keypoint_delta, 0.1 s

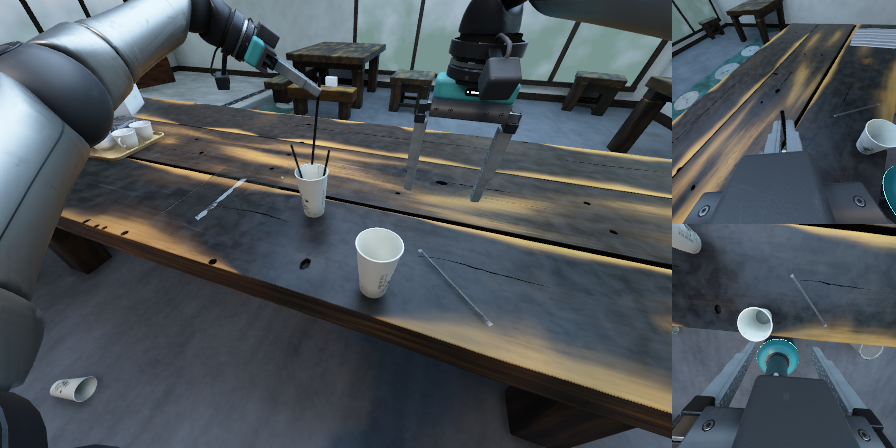R 152 199 312, 0 100 0, 94 0 -33, 80. L -46 133 575, 77 57 27, 27 9 -96, 6. Camera 474, 0 65 76, 100 0 0

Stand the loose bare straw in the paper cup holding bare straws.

R500500500 L504503503503496498500495506
